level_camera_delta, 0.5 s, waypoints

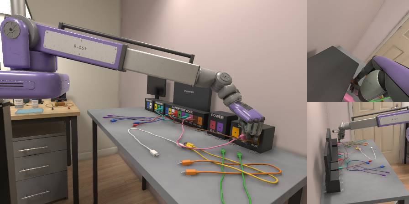R 360 193 557, 14 99 4, 55 -4 -84, 0, tips 17 38 122, 16 60 122, 7 32 70, -8 29 64, -17 31 57. Base. Camera 248, 1 14 99, 100 -5 0

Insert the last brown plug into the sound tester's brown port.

R500500499500500500500t502511496i501490498m500500501r499500500l501500501 B500500500
